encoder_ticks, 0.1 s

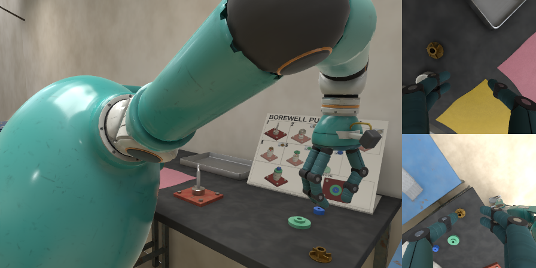R joints 81 121 -55 124 114 -85 -135, 330 -421 171, 1 0 -100, -95 30 -1, 39, tips 0 -29 145, 12 27 146, -12 27 146. L joints 65 99 -50 80 -79 87 -124, 447 573 95, -1 1 -100, -56 -83 0, 68, tips 0 43 146, 12 -42 147, -12 -42 147. Torso joints 437. Base. Camera -135 -701 356, 54 83 -15, 84 -54 1
2964,3430,1420,3464,3344,1083,515,39,0,-29,145,12,27,146,-12,27,146,2792,3179,1478,2958,1152,3034,639,68,0,43,146,12,-42,147,-12,-42,147,437,0,0,2048

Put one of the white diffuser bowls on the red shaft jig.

2964,3430,1420,3465,3344,1083,516,40,0,-29,145,12,28,146,-12,28,146,2792,3179,1478,2957,1152,3034,638,69,0,44,146,12,-42,147,-12,-42,147,437,2,33,2044
